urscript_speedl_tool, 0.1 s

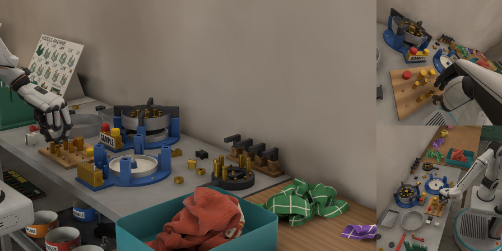R -455 628 1809, 5 100 0, 97 -5 -22, 24, tips 21 44 176, 34 89 178, 9 89 178, -14 58 93, -31 56 84. Base. Camera 1513, 0 31 95, 100 1 0

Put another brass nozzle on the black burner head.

speedl(in_tool([0.026, 0.012, 0.087, 0.00, 0.00, 0.00]), a=5)
rq_move(211)
set_thumb([0.000, 0.000, 0.000])
set_index([0.000, 0.000, 0.000])
set_middle([0.000, 0.000, 0.000])
set_ring([0.000, 0.000, 0.000])
set_little([0.000, 0.000, 0.000])
set_base([0.000, 0.000, 0.00])
